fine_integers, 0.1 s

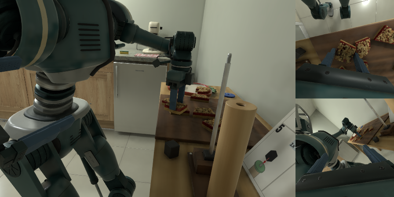R 181 -292 221, 17 98 0, 79 -14 -60, 110. L 342 129 76, 0 -1 -100, 26 96 -1, 57. Base. Camera 397 -499 314, -23 91 -34, 96 26 5
18081,-29164,22107,-15218,-6035,-8592,11000,34189,12920,7561,-4184,-31098,123,5650,0,0,0

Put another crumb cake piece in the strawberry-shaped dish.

18078,-29157,22108,-15219,-6036,-8592,11000,34952,16336,7862,-1731,-31337,127,5166,1,7,0
